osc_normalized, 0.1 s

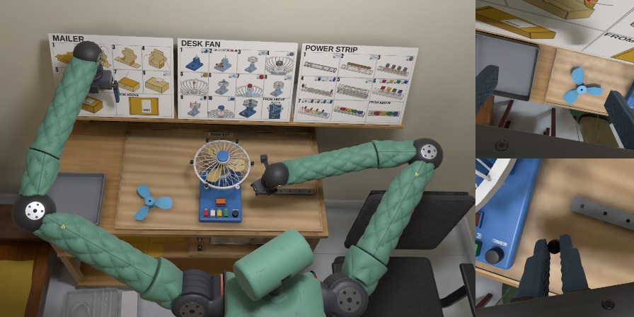R 518 1 143, 26 15 -95, 50 -86 0, 12. L 707 585 429, 0 0 -100, 0 -100 0, 110. Camera -361 220 1762, 53 -7 -85, -2 -100 7

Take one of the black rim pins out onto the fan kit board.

[0.081, -0.040, -0.095, 0.000, 0.000, 0.000, 0.99, 0.000, -0.002, 0.001, 0.000, 0.000, 0.000, -1.00]
